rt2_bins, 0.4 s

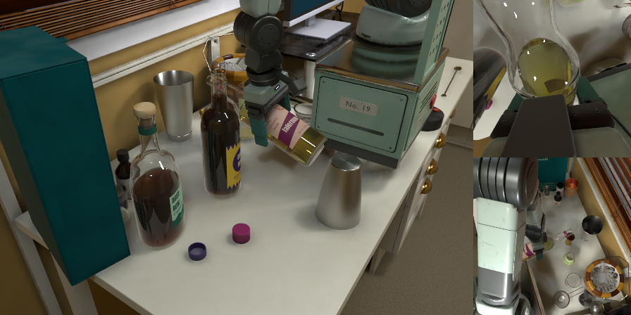R 152 192 102, -8 -18 -98, -5 -98 19, 78. Camera -230 866 534, 48 -68 -55, -82 -57 -1

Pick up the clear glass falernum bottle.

0 124 128 120 127 129 132 69
